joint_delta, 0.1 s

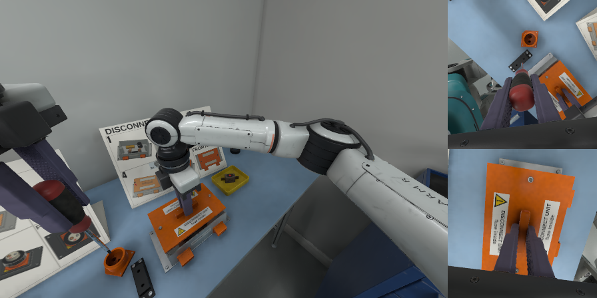R joints 91 2 -85 82 90 -95 138, 431 59 954, 0 0 -100, -85 -53 0, 13. L joints 151 48 -115 118 134 -92 150, 319 199 1139, 1 -1 -100, 100 -4 1, 29. Torso joints 354. Base. Camera 157 -12 1341, 82 -12 -57, -14 -99 0

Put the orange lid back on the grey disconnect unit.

R494502496503495504501487 L500500500500500500500471 B500500500
